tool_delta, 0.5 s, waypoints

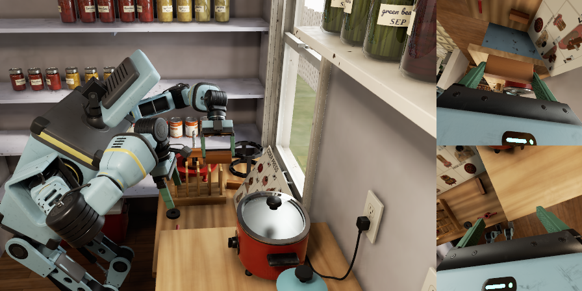R -125 635 924, 26 97 -2, -7 0 -100, 110. L 7 646 1187, 6 76 -65, 100 0 9, 93. Base. Camera 1004, 0 46 89, 100 -1 0

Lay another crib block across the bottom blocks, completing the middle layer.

R500500500500500500500 L646472376501500499491 B500500500
